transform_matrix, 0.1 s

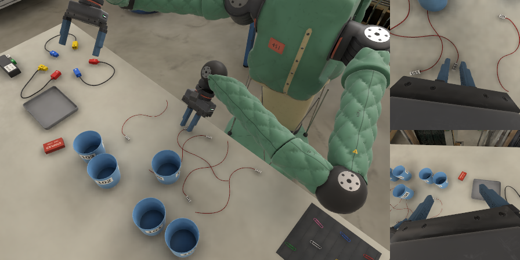R 683 -483 284, 73 13 -67, 22 -97 5, 110. L 582 -158 22, 60 -11 -79, -18 -98 0, 24. Camera 1057 221 840, -47 -34 -81, -58 81 0
right matrix: 0.650 0.220 0.727 0.683 0.184 -0.974 0.130 -0.483 0.737 0.049 -0.674 0.284; gripper: 0.110
left matrix: 0.777 -0.177 0.604 0.582 -0.138 -0.984 -0.111 -0.158 0.615 0.003 -0.789 0.022; gripper: 0.024

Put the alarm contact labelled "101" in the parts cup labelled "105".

right matrix: 0.649 0.220 0.728 0.683 0.185 -0.974 0.129 -0.483 0.738 0.050 -0.673 0.284
left matrix: 0.777 -0.177 0.605 0.583 -0.137 -0.984 -0.112 -0.158 0.615 0.004 -0.789 0.016
